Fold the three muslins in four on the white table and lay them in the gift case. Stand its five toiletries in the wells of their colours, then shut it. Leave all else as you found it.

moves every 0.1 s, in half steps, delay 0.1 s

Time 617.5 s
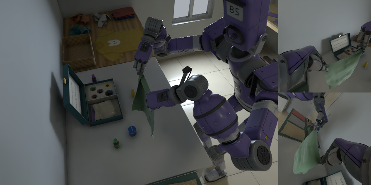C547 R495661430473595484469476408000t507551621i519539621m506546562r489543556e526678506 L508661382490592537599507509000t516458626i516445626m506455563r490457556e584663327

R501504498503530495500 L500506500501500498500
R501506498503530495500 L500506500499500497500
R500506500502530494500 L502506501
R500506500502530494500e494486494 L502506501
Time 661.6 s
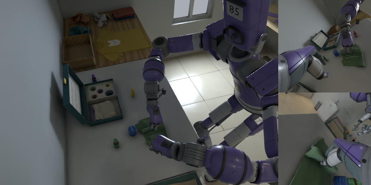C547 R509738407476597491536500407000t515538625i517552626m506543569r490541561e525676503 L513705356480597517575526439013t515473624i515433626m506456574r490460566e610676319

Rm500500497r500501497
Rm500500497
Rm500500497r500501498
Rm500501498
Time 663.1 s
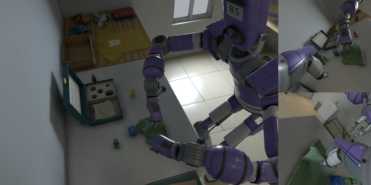C547 R509732407476597491536500407000t515538625i517552626m506545563r490543556e525674504 L512705356480597517575526439013t515473624i515433626m506456574r490460566e610676319

R498470503
R499468502
R501470503
R499482502
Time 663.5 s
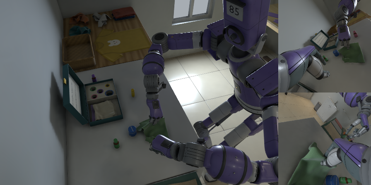C547 R509726407476597491536500407000t515538625i517552626m506545563r490543556e524670505 L513705356480597517575526439013t515473624i515433626m506456574r490460566e610676319

R500494500
hold
R500500500
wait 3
R499488502
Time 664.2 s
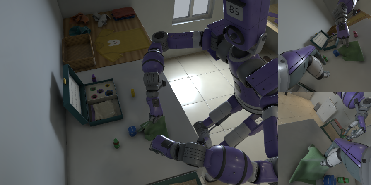C547 R509723408476597491536500407000t515538625i517552626m506545563r490543556e524669505 L513705356480597517575526439013t515473624i515433626m506456574r490460566e610676319

R501476503
R501470503
R501468503
R501470503
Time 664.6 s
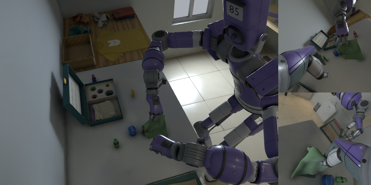C547 R509719408476597491536500407000t515538625i517552626m506545563r490543556e524667506 L513705356480597517575526439013t515473624i515433626m506456574r490460566e610676319

R501472503
R500470504
R500472504e500480504
R501484503
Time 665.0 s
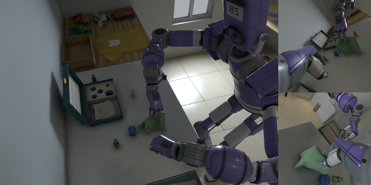C547 R509713409476597491536500407000t515538625i517552626m506545563r490543556e524664507 L513705356480597517575526439013t515473624i515433626m506456574r490460566e610676319

hold
hold
hold
hold
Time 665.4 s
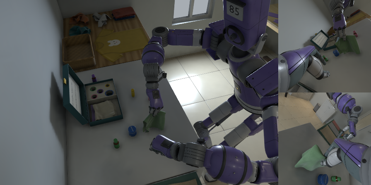C547 R509710409476597491536500407000t515538625i517552626m506545563r490543556e524662507 L513705356480597517575526439013t515473624i515433626m506456574r490460566e610676319

hold
hold
hold
hold
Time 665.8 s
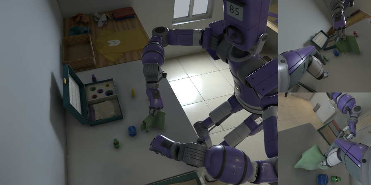C547 R509711409476597491536500407000t515538625i517552626m506545563r490543556e524662507 L513705356480597517575526439013t515473624i515433626m506456574r490460566e610676319

hold
hold
hold
hold
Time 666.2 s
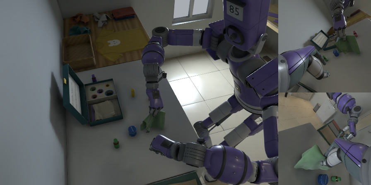C547 R509711409476597491536500407000t515538625i517552626m506545563r490543556e524662507 L513705356480597517575526439013t515473624i515433626m506456574r490460566e610676319

hold
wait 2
R504502491 L503498492
R509504479 L504494483
R510506473 L504492479
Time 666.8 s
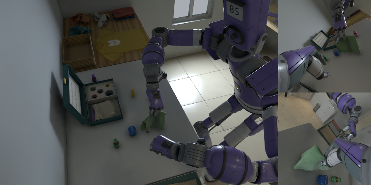C547 R510711408476597491536500407000t515538625i517552626m506545563r490543556e524662507 L513704355480597517575526439013t515473624i515433626m506456574r490460566e610676319

R509508475 L504492479
R509508475 L503492481
R509508475 L504492483e505488496
R509512475503500502500 L505492482
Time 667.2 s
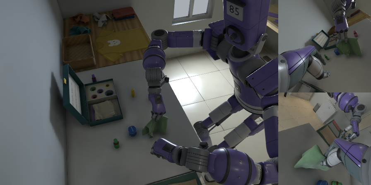C547 R512712402476597491536500407000t515538625i517552626m506545563r490543556e522663502 L514703351480597517575526439013t515473624i515433626m506456574r490460566e611675318

R510514473 L504490479
R510514473503500502500 L504492479
R510518473506500502500 L503492481
R510518473506500502500 L503494485
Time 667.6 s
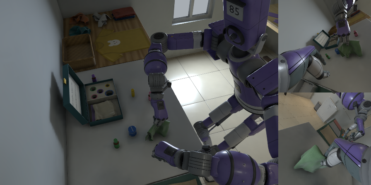C547 R514716397475597494536504407000t515538625i517552626m506545563r490543556e521664495 L515701346480597517575526439013t515473624i515433626m506456574r490460566e612673318

R510518473505500503500e497496465 L503494485
R510520473507500504500 L503494488
R510520473507500504500 L503496488
R510524473508500503500 L502496489
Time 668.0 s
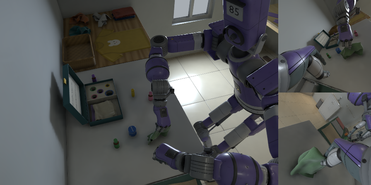C547 R516720391472596499535509407000t515538625i517552626m506545563r490543556e521664487 L515699343480597517575526439013t515473624i515433626m506456574r490460566e613673317

R510526473508500503500 L502496489
R512524474508500503500 L502496489
R512526474509500504500 L502496489
R509526475509500504500 L502496489
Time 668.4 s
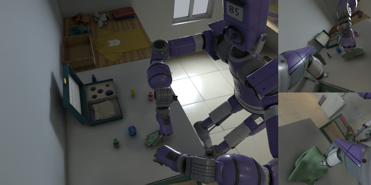C547 R518725385471595505535516408000t515538625i517552626m506545563r490543556e521665478 L516699341480597517575526439013t515473624i515433626m506456574r490460566e613672317

R508528477509500504500 L502494489
R509528479509500504500 L501496491
R509526479508500505500 L501498491
R507524481507500504500 L502498494
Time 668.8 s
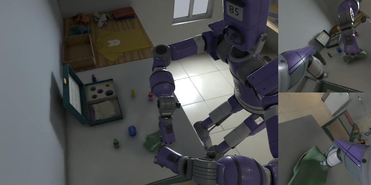C547 R520731381468594512535524409000t515538625i517552626m506545563r490543556e523667469 L516698339480597517575526439013t515473624i515433626m506456574r490460566e613672317

R507524485508500503500 L500498496
R506522487508500503500 L501498498
R503518488505500503500e508500472 L501498498
R503510492503500502500
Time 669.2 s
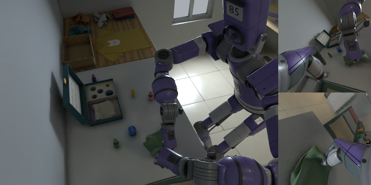C547 R521737377466592518534530411000t515538625i517552626m506545563r490543556e525669462 L516697338480597517575526439013t515473624i515433626m506456574r490460566e614672317

R501504498
hold
hold
hold
hold
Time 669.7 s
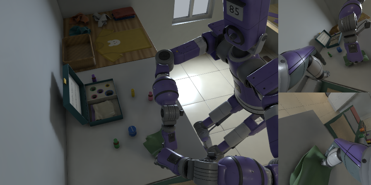C547 R522738377465592519534531411000t515538625i517552626m506545563r490543556e526669460 L516697338480597517575526439013t515473624i515433626m506456574r490460566e614672317

hold
Rt501512496i501490496m500500503r500499502
Rt501493499i499509500m500499506r500497506
Rt500481499i498522500m500499510r500499507
Rt500478499i498524499m500499508r500500507
Ri499516499m500499504r500499505
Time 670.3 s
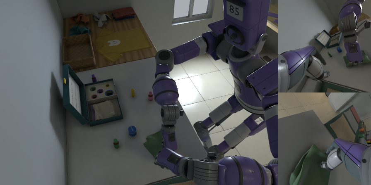C547 R522738377465592519534531411013t515527625i516567626m506544571r490541562e526669460 L516697338480597517575526439013t515473624i515433626m506456574r490460566e614672317

Rt500494500i499505500m500500502r500499503
hold
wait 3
R501500498
hold
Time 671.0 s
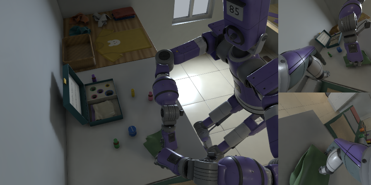C547 R521738377465592519534531411028t515517624i515577626m506543574r490540566e526669460 L516697338480597517575526439013t515473624i515433626m506456574r490460566e614672317

R501500498
hold
R499500497
hold
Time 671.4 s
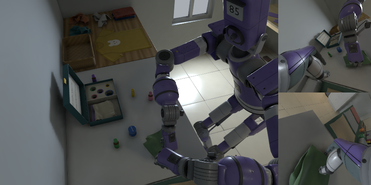C547 R522738376465592519534531411028t515517624i515577626m506543574r490540566e526669460 L516697338480597517575526439013t515473624i515433626m506456574r490460566e614672317

R501498498498500499500
R501496498495500497500
R501492498492500497500
R502486497492500497500
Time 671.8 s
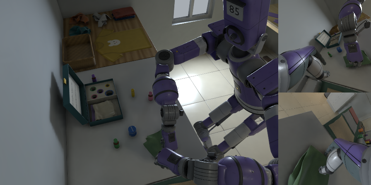C547 R522737376466593516534528410028t515517624i515577626m506543574r490540566e526669460 L516697338480597517575526439013t515473624i515433626m506456574r490460566e614672317

R502480497491500496500
R499478497491500496500
R499478502486500496500
R498478506481500493500
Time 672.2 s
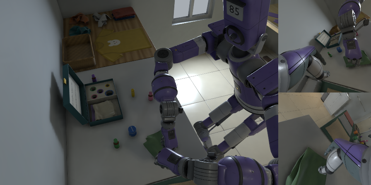C547 R522732375469595509535520409028t515517624i515577626m506543574r490540566e525669463 L516697338480597517575526439013t515473624i515433626m506456574r490460566e614672317

R497476508478500490500
R496476509479500491500
R497486505488500497500
R499496502496500500500
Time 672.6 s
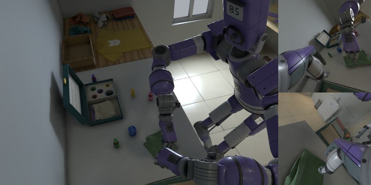C547 R522728376474596495535504407028t515517624i515577626m506543574r490540566e523670473 L516697338480597517575526439013t515473624i515433626m506456574r490460566e614672317

hold
hold
R501514498500494500500t500502500i500499500
R503528499500490500500
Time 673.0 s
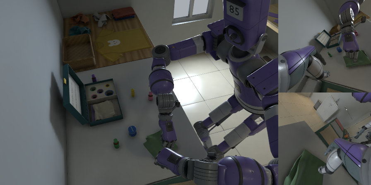C547 R522728376474596494536504407028t515517625i515577626m506543574r490540566e523671474 L516697338480597517575526439013t515473624i515433626m506456574r490460566e614672317

R503532499501490498500t500501500
R503528499500490500500e502508497
R503526499500492500500
R500520500500494500500
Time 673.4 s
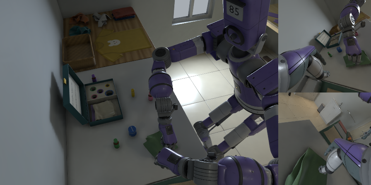C547 R523734376475596492543504410026t515518625i515576626m506543574r490540566e524674473 L516697338480597517575526439013t515473624i515433626m506456574r490460566e614672317

R500518500
R500516500500498500500
R500516500
R500514500
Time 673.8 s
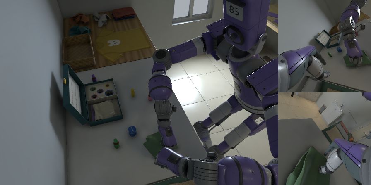C547 R522738376475597491545504411026t515518625i515576626m506543574r490540566e524676473 L516697338480597517575526439013t515473624i515433626m506456574r490460566e614672317

R500512500
R500510500
R500508500
R499508502
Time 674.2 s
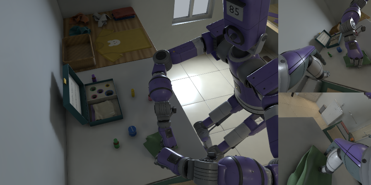C547 R523740376475596491545503411026t515518625i515575626m506543574r490540566e525678472 L516697338480597517575526439013t515473624i515433626m506456574r490460566e614672317

R499508502i501500500
hold
R499508502
hold
Rt500503500i500497500
R498508503t500505500i500495500
R497508505t500505500
R495508508t500505500i500494500
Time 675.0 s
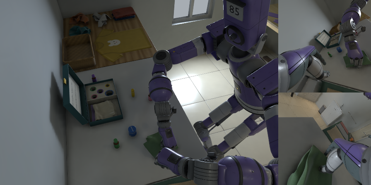C547 R523740375476596490546503411023t515521625i514574625m506543574r490540566e525678473 L516697338480597517575526439013t515473624i515433626m506456574r490460566e614672317

R495508508t500505500i501494500
R497508508t500505500i501493500
R497508508t500505500i501492500
R495508508t500505500i501492500
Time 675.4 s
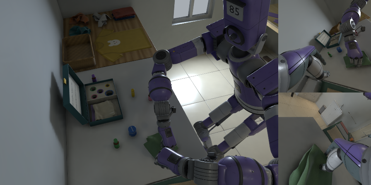C547 R522740376475596490546502411017t515526625i514572626m506543574r490540566e525678473 L516697338480597517575526439013t515473624i515433626m506456574r490460566e614672317

R495508508t500505500i501490499
R495510508t500505500i501490499
R496510509t500505500i501490499
R496510509t500505499
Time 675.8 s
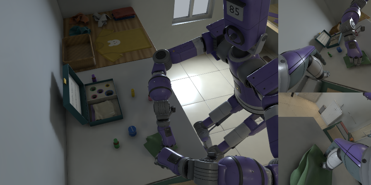C547 R522740377475596490546502411008t515532625i515566626m506543574r490540566e524678474 L516697338480597517575526439013t515473624i515433626m506456574r490460566e614672317

R496510509t500506499i501492499
R495510508t500505500i501492500
R495510508i501492499
R493510510t500503500i501491499
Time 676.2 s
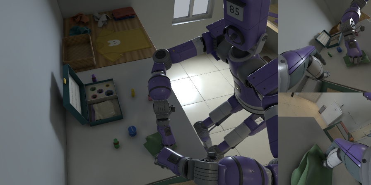C547 R521740378475596490546502411000t515538624i515560627m506543574r490540566e524678475 L516697338480597517575526439013t515473624i515433626m506456574r490460566e614672317

Rt500505500i501490498
R497510508t500506500i501491498
Rt500507499i501491497
Rt501506498
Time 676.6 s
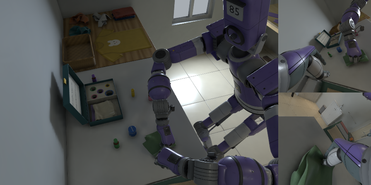C547 R521740379475596490546503411000t514540626i516555627m506543574r490540566e524678476 L516697338480597517575526439013t515473624i515433626m506456574r490460566e614672317

Rt502511496i502486496m500500498r500500498
Rt502515494i503481493m500500497r500500497
Rt503515494m500500497r500500497
Rm500500497r500500497
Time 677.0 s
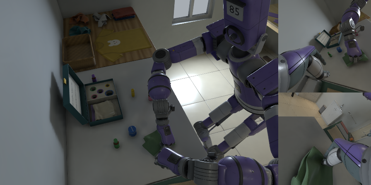C547 R521740379475596490546503411000t514540625i516555626m506543572r490540564e524678476 L516697338480597517575526439013t515473624i515433626m506456574r490460566e614672317

Rm500500497r500500497
Rm500500497r500500497
Rm500500497r500501497
R497508505t503518494i504481493m500500497r500501497
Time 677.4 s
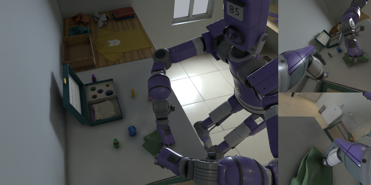C547 R521740379475596490546503411000t514540625i516554626m506544569r490540560e524678476 L516697338480597517575526439013t515473624i515433626m506456574r490460566e614672317

R497502505t503519493i504480492m500500497
R497494505i504480492m500500497r500501498
R498484503i504480492m500501498
R498476503t503515495i503485495m500501498r500501499
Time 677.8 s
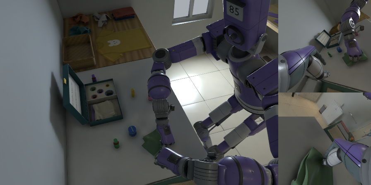C547 R521740380475597491546504411000t514539625i516553626m506544565r490542557e524678476 L516697338480597517575526439013t515473624i515433626m506456574r490460566e614672317

R497472505t502511497i502489497m500501499
R496470507
R496468507503502499500m500500501
R495464508504504498500r500500501e493472503
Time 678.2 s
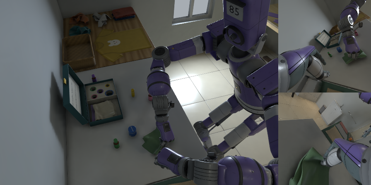C547 R520734381475596491545504411000t514538626i517553626m506545563r490543556e523675478 L516697338480597517575526439013t515473624i515433626m506456574r490460566e614672317

R493460515504504498500e493470507
R491456518504504498500e493468515
R491456518504504498500
R492454516503504499500
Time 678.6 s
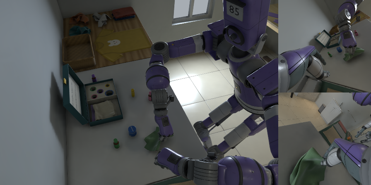C547 R518725384476597495543506410000t514538626i517553626m506545564r490543557e522668480 L516697338480597517575526439013t515473624i515433626m506456574r490460566e614672317

R491454518503504499500
R493456519502506497500
R491454518502508497500
R490454520502508497500
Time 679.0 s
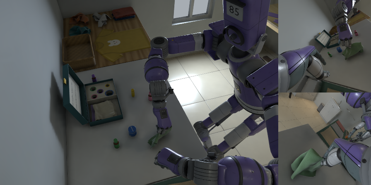C547 R517715388477597497539506408000t514538626i517553626m506545564r490543557e521663483 L516697338480597517575526439013t515473624i515433626m506456574r490460566e614672317

R491454521502508497500
R490452522502510497500
R489452524502510497500e500468522
R490454522500508496500e501470517
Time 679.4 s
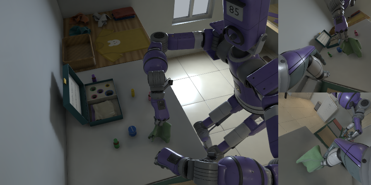C547 R515705392479598500533507406000t514538626i517553626m506545564r490543557e520658487 L516697338480597517575526439013t515473624i515433626m506456574r490460566e614672317

R494472513
R498492503
hold
hold
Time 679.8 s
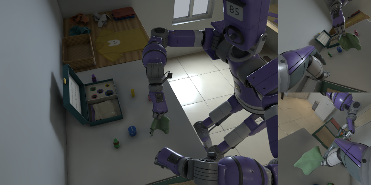C547 R513698395481598501530507405000t514538626i517553626m506545564r490543557e521654490 L516697338480597517575526439013t515473624i515433626m506456574r490460566e614672317

hold
hold
hold
hold
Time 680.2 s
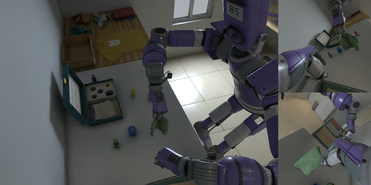C547 R513699395481598501530507405000t514538626i517553626m506545564r490543557e521654490 L516697338480597517575526439013t515473624i515433626m506456574r490460566e614672317

hold
hold
hold
hold
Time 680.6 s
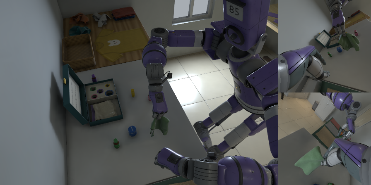C547 R513699395481598501530507405000t514538626i517553626m506545564r490543557e521654490 L516697338480597517575526439013t515473624i515433626m506456574r490460566e614672317

hold
hold
hold
hold
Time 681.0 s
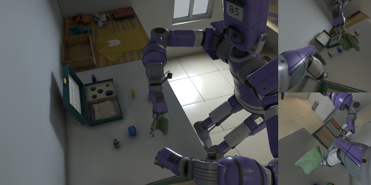C547 R513699395481598501530507405000t514538626i517553626m506545564r490543557e521654490 L516697338480597517575526439013t515473624i515433626m506456574r490460566e614672317

hold
hold
hold
hold
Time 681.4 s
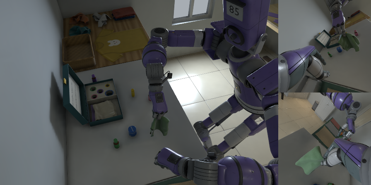C547 R513699395481598501530507405000t514538626i517553626m506545564r490543557e521654490 L516697338480597517575526439013t515473624i515433626m506456574r490460566e614672317

hold
hold
hold
hold
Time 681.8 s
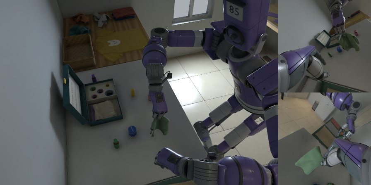C547 R513699395481598501530507405000t514538626i517553626m506545564r490543557e521654490 L516697338480597517575526439013t515473624i515433626m506456574r490460566e614672317

hold
hold
hold
hold
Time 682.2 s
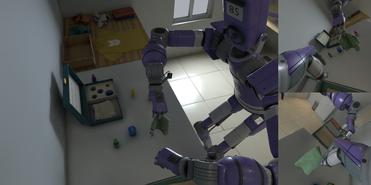C547 R513699395481598501530507405000t514538626i517553626m506545564r490543557e521654490 L516697338480597517575526439013t515473624i515433626m506456574r490460566e614672317

hold
hold
hold
hold
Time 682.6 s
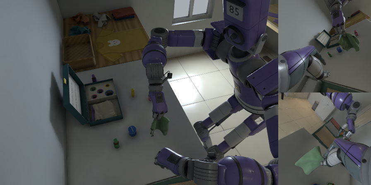C547 R513699395481598501530507405000t514538626i517553626m506545564r490543557e521654490 L516697338480597517575526439013t515473624i515433626m506456574r490460566e614672317

hold
hold
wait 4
R493494519500514500500
R484486535497528501500
